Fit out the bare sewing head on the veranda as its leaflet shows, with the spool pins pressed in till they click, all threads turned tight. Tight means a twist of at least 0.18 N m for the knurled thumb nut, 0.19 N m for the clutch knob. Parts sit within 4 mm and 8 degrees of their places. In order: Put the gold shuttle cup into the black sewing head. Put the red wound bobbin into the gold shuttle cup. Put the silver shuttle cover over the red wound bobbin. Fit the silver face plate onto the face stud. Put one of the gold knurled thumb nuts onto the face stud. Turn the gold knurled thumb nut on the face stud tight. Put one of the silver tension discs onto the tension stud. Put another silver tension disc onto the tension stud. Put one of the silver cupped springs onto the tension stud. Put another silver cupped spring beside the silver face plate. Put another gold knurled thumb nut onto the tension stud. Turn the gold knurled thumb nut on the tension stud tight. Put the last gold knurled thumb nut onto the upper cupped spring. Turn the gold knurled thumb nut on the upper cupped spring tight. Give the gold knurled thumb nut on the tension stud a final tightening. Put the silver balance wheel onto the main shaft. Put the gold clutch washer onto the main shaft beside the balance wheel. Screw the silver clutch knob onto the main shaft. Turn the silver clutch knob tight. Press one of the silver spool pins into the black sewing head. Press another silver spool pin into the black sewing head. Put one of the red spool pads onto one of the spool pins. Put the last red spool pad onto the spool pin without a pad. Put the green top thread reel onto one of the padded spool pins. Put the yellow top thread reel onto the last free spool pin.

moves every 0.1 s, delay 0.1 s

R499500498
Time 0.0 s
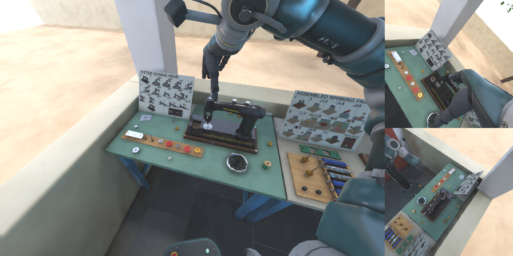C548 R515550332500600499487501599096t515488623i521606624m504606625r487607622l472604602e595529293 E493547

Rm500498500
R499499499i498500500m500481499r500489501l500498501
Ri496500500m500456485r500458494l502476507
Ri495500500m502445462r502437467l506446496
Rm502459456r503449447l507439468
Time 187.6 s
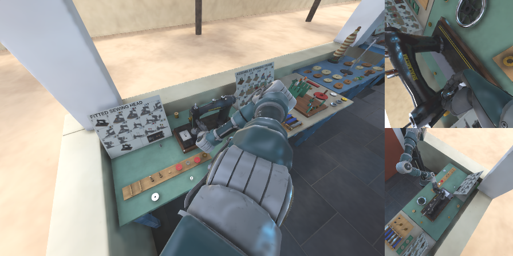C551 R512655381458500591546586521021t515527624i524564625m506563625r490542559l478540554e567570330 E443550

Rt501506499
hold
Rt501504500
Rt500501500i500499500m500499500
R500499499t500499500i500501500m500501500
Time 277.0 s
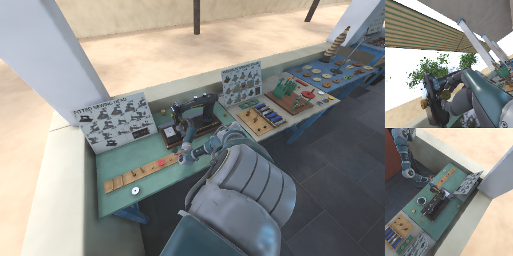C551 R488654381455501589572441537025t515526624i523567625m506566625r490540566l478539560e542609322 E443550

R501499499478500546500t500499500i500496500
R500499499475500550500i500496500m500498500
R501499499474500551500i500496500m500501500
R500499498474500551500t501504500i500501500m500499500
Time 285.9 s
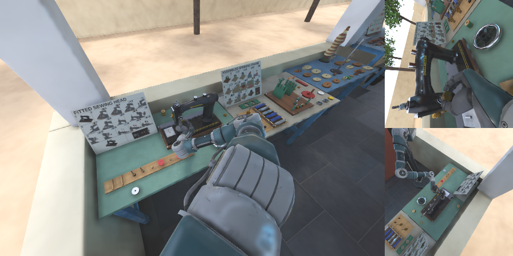C551 R488654382455501589569563534021t515525625i524560625m507563626r490540566l479540559e557596325 E443550

R500499499476499549500t502523493i498490497m500488495
R500499499477499547500t502521494r500500497
R501498499479500541500t502520494i498489497m499487495r500500497l501501498
R501498499483499535500l501501498
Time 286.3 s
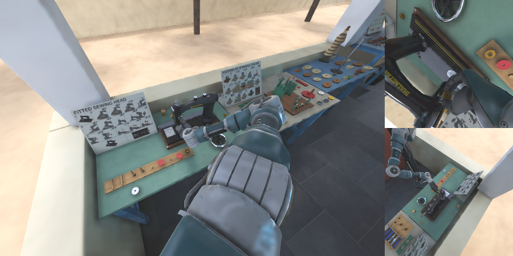C551 R488654382455500590508600504018t514529624i524560625m507562626r491540563l479540556e567579328 E443550

R500498500485499531500m499486494r499500497l500501498
R500498499487499527500t502517494i498490496m500487494r499500497l500500498
R500498499490500520500t501513496i498491497m500489495l500500498
R500499499493500515500r500501498l500500498e511509490
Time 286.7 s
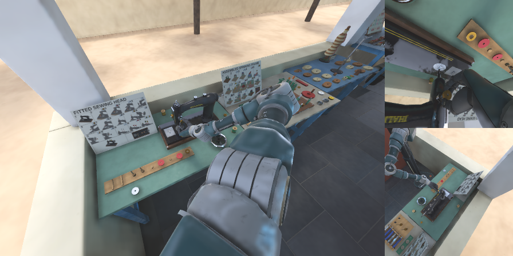C551 R489654381455501589464591481017t515529624i524561625m506562626r490540559l479541554e570570328 E443550

R499499499494500514500r500501498l500501498
R499498498494500514500m500490496
R499498498494500513500e516525478
R499498499495500513500i499492497r500502499e517531472
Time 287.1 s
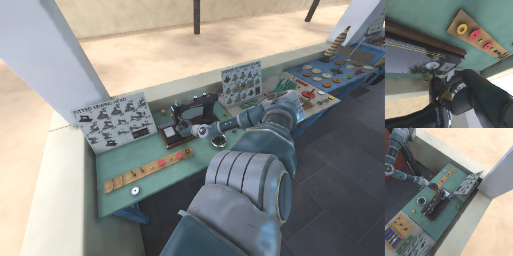C551 R488654381455501589446579472018t515528624i524561625m506562626r490541557l478541551e575574323 E443550

R500498499495500513500e515533470
R501498499494501514500e507520483
R500499499492501516500t501516495i498491497m499489495
R498499498491500518500t502517495i497490497m499487494e487480523
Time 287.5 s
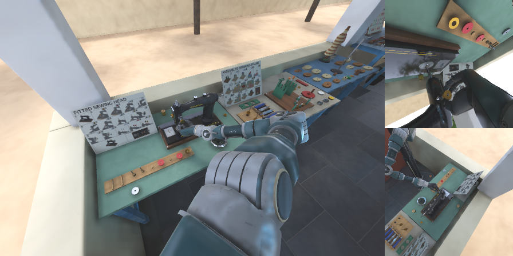C551 R489655382455501590432565466018t514529624i525560625m507563626r490543556l478542551e581585314 E443550

R498499498491499519500t502520494i497489496m499486494
R499499498491499520500t501515496i498492498m499490496e486492516
R499498498489500522500
R499498499484500532500t502514496i499493498
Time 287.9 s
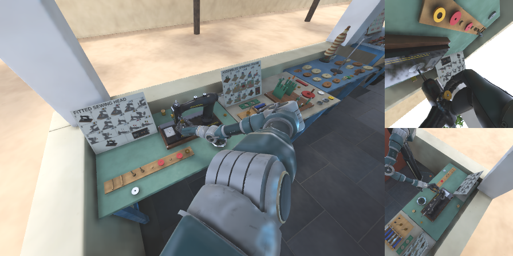C551 R488655381455501589418540459018t514528624i523560625m506562625r490543556l478542551e576580321 E443550

R499498499478500544500
R499498499475500551500t501517496i498491497m500490496
R499498499475500552500t501519494i498490496m500489495
R499498499475501551500t501521494i498489496m500488495
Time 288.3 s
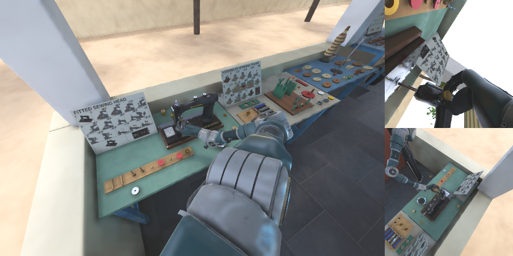C551 R487655381455501589413477456018t515528624i524560625m506561625r490543556l478542551e571593318 E443550

R499499499475501551500t501521493
R500499499474501552500
R500499499476500549500i498491496
R500500499485500531500
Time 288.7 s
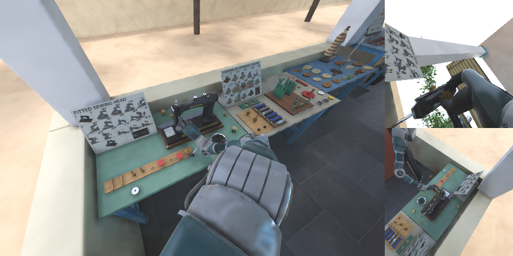C551 R487654381454501589464408483017t514528624i524559625m506561625r490543556l478542551e558615307 E443550

R500500499494501512500
hold
hold
R502500499501501498500t503514497i499494499m500492497
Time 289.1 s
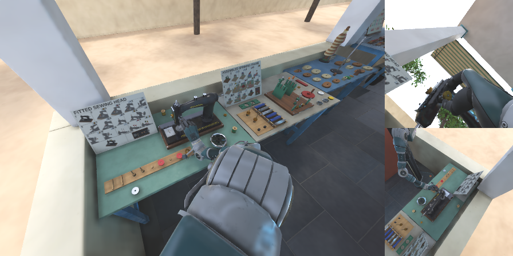C551 R486654381454501589482402491017t513528624i523559624m506561626r490543556l478542551e556618306 E443550

R504500499503501494500t501505499i500498500m500497499
R504500499507500486500t499499500i500500499m500501500
R503500499511500477500t499498500i500500499
R502500499517500464500i499501499m500501499
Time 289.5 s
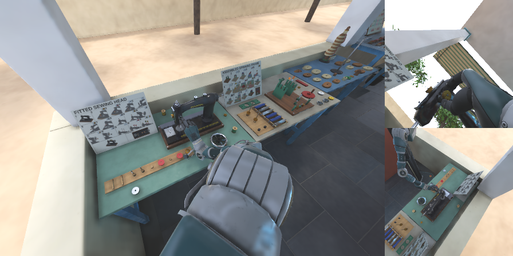C551 R488654381455500589473405487019t514527624i524561625m507563626r490543556l478542551e558616307 E443550

R501500499523500453500t499497500i499500500m500502500
R501500499526500448500t500495500i499504500m500507500r500499501l500499501e529455521
R501500499526500447500t501496500i500506500m500509500r500497503l501498503
R501499499526500446500t501498500i500506499r500498506l501498505
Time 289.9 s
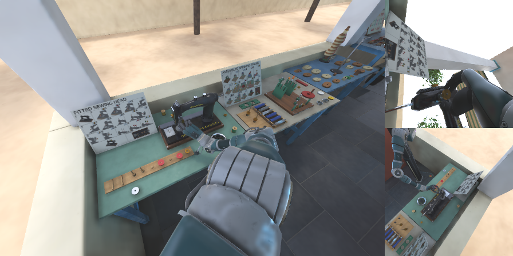C551 R488654382456500590421453461029t513523624i524567625m507568626r490542556l478541552e570597316 E443550

R500498498525499448500t501500500i500505500m500502500r500499504l500499504
R499498497522499454500i500501500r500500503
R499499498519500461500t501501500m500498499r500500502l500500502e506469508
R500499499517500466500r500500502e507484500
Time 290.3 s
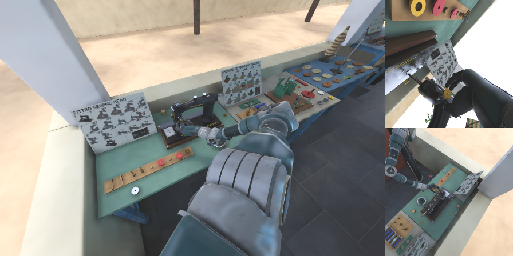C551 R489654382456500590412521457035t514522624i524572625m507572626r490540561l478539556e574581322 E443550

R501499499515499470500r500500502
R500498498513499473500r500500502l500500502e502489502
R499498498512500475500r500500502e492483512
R499498498512500475500r500500502
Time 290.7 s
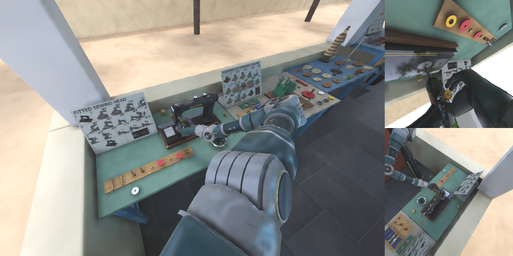C551 R489654382456500590432565466033t515523624i524571625m507571625r490540564l478539558e576576322 E443550

R499498500513500474500l501500501
R500499500514500473500
R501500499514501472500
R501500498514501471500
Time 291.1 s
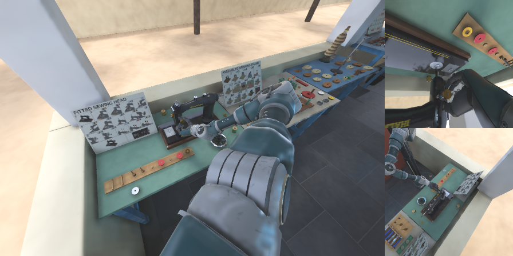C551 R489654382455500589461590480033t515523624i524571625m507571625r490540566l479539559e570569328 E443550

R500500498515500467500
R499500499517500463500
R499499499516500466500
R499499498510500479500
